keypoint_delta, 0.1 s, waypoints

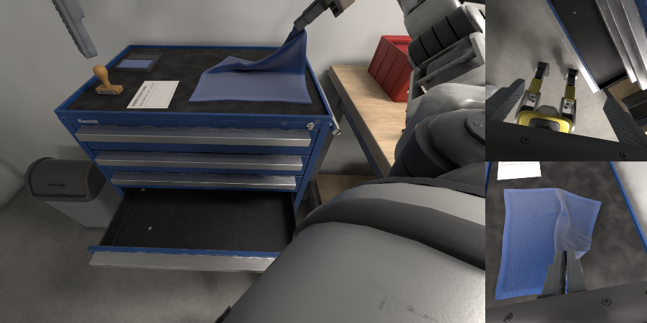R 150 156 631, -68 72 14, 0 -20 98, 5. L -185 62 159, 0 100 0, 73 0 68, 110. Camera 1259, 0 74 67, 100 0 0

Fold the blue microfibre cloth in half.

R505507489501502474492498482 L500500500
